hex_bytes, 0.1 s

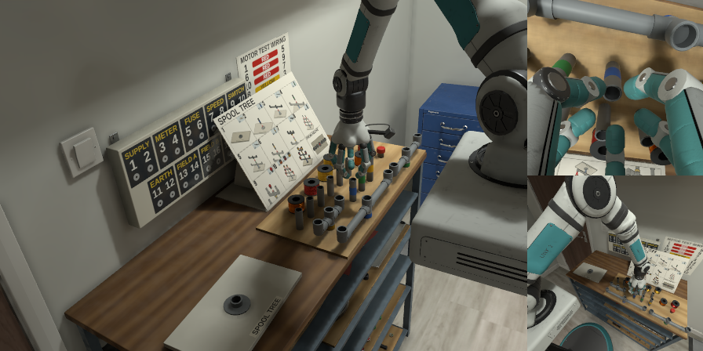R 176 657 1124, 0 100 -1, -97 0 -23, 36, tips 0 -27 147, 25 -8 146, 15 21 146, -15 21 146, -25 -8 146. Base. Camera 767, -5 50 86, 100 10 0

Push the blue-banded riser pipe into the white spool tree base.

7FD7F4892800800800C4A800800800800800800800800800800800800800800800800800800
